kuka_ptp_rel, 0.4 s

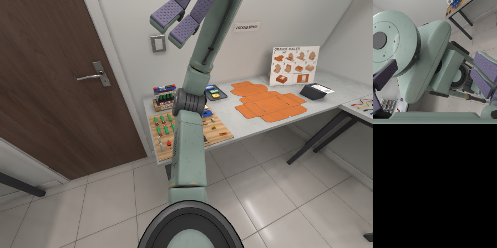R joints -6 96 18 89 -25 112 73, 384 15 541, -86 40 -31, 48 43 -76, 120. Torso joints 589. Base. Head 4 44. Camera 238 6 516, 72 5 -70, 7 -100 0

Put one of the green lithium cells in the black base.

PTP_REL {A1 13.23, A2 -6.07, A3 -12.89, A4 1.53, A5 -2.86, A6 1.63, A7 -10.83}
GRIP(120.0)
